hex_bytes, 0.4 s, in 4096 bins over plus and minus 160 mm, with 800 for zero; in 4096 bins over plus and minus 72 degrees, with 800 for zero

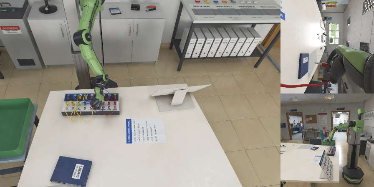R -226 1096 750, -60 54 -59, 55 -26 -79, 2, tips 18 35 106, 20 58 108, 7 45 63, -10 43 56. Base. Camera 1358, 6 77 63, 100 -8 0

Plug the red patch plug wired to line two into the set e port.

8077FE7F7800800800FE98008008008008008008008008008008008007FC800903
